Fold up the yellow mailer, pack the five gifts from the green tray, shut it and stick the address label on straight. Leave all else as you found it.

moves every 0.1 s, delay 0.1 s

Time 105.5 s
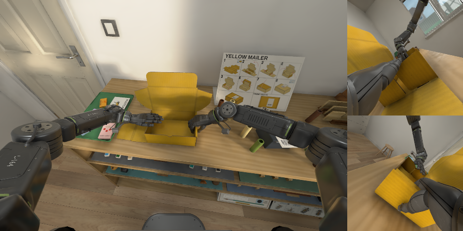C549 R529637338485599502402484514006t511529606i519548604m503549605r490563602l479574592e605577282 L472641345554584490416553494023t539411562i522380581m504371585r485378582l467398572e411580291 E500549

R497513500500500498500l497508497
R496510500499500494500 Lt504502502
R495511500498500491500l496509496 Lt505502502
R495510500498500489500l499504498 Lt504501502
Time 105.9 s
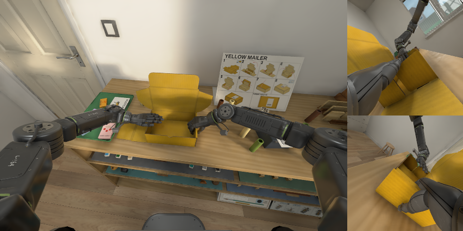C549 R529640338490599502402490515005t511530606i519548604m503548604r490563602l476580590e603577285 L473641345553584490415553494023t538411562i522380581m504371585r485378582l466398572e411580292 E500549

R496508500498500489500l500501500e491491512 Lt504502502
Rl501500500e493493509
hold
hold
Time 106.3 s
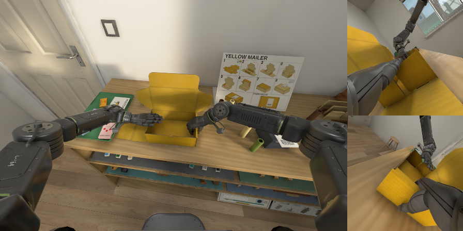C549 R529641338500600500401500515005t511530606i518547604m503548604r490563602l477581590e601574288 L473641346553584490416553494023t539411562i522380581m504371585r485378582l466398572e411580291 E500549

hold
Rt501511496i499489495m501490494l500499500
Rt500507496i498486493m501485490
R497505500t499504496
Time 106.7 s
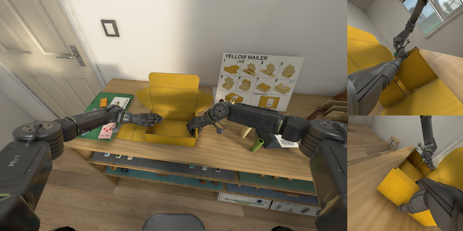C549 R529641338500600500401500515004t511527606i518544603m504545602r490563602l477579590e601574287 L473641345554584490416553494023t539411562i522380581m504371585r485378582l466398572e411580291 E500549

Rt500508496m501488493 Lt503502502
Rt501516494l500499501 Lt504502502
Rt503523492m500492495 Lt503502502
Ri502493496l501500500
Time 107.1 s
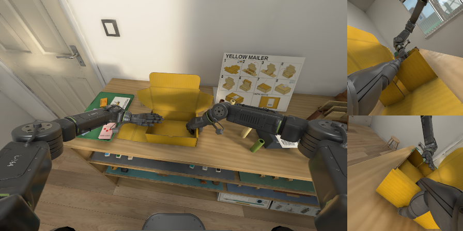C549 R529642338500600500401500514004t510525605i515541601m503542600r490563602l476579590e601575287 L473641345554584490416553494023t539411562i522380581m504371585r485378582l466398572e411580291 E500549

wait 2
Lt504502502l500502503
Lt503501501
Lt504502501
Lt503502501
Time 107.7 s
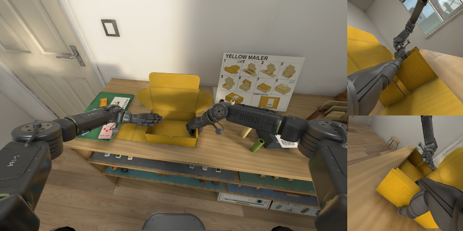C549 R529642338500600500401500514004t511525605i519542601m503542600r490563602l478578591e601574287 L473641345554584491416553495023t539411562i522380581m504371585r485378582l467396570e411579291 E500549

Rt500508499i498491494m501491492l499502499 Ll499504504
Rt501515498i498489492m501486489 Lt503501502
Ri497489493 Lt504502502
Ri497490494m500488491 Lt503502502l498503503
Ri499491494 Lt502502502
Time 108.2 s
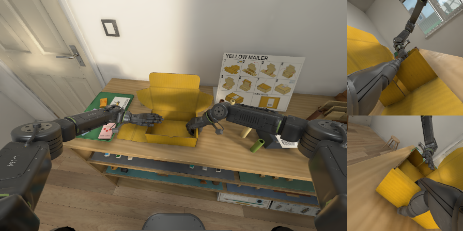C549 R529642338500600500401500514004t510524606i517541600m504541599r490563602l477577591e601574287 L473641345554584490416553495023t540411562i522380581m504371585r485378582l467397572e411579291 E500549

hold
hold
hold
hold
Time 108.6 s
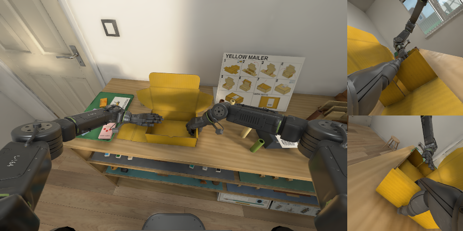C549 R529642338500600500401500514004t510524606i519541600m504541599r490563602l477577591e601575287 L473641345554584490416553494023t539411562i522380581m504371585r485378582l467397572e411579291 E500549

hold
Rt502518495i497489492m500487489
Rt503525491i497488491
Rt504529489
Rt505533487i498488492
Rt505536485 Ll498503504
hold
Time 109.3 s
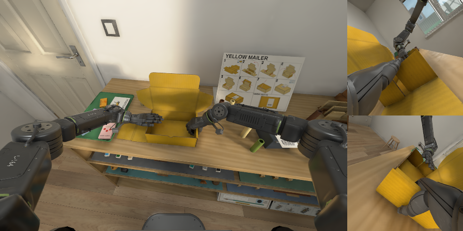C549 R529642338500600500401500514003t510526606i518541600m504542599r490563602l477577591e601574287 L473641345554584490416553494023t539411562i522380581m504371585r485378582l466397571e411579291 E500549

Lt502502502
Ll499503504
Ll499504505
Lt504502501
Lt503501501
Lt504502501l500505505
Lt503501501
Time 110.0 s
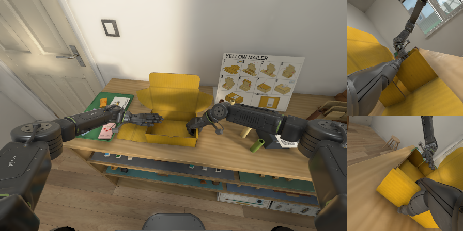C549 R529642338500600500401500514003t510526606i518541600m504543599r490563602l477578591e601574288 L473641345554584491416553495023t539411563i522380581m504371585r485378582l466396571e411579291 E500549

R502501500500500502500
R502500499501500509500 Lt504502501l499503504
R503499499502500517500 Lt503502502
R504499499502501522500 Ll499503504
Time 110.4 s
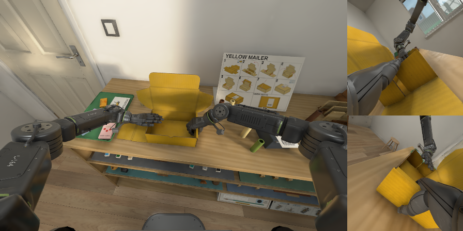C549 R529642338492600501401492514004t510526606i518542600m504542599r490563602l477578591e603577285 L473641345554584491416553495023t539411562i522380581m504371585r485378582l467396571e411579291 E500549

R504500499502501522500 Ll499505506
R504502499502501522500 Ll499506506
R505505499502501522500 Lt503501501l499506506
R505506499502501521500t500515496l500502499
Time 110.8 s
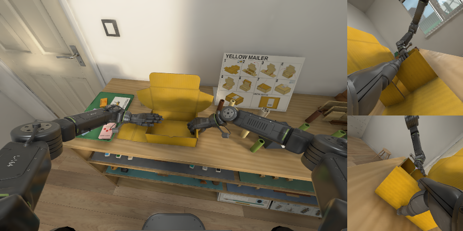C549 R529640338470595505405470512006t510522607i518541600m504541599r490563602l477579590e606584279 L473641345554584491416553495023t539411563i522380581m504371585r485378582l466398573e411579291 E500549

R505508500501502518500t503525491l500502499 Ll499503503
R505509500500503514500t504532489 Ll499502502
Rt506540485l500499500 Lt504502501l500501502
Rt505539486l500496502 Ll500501501
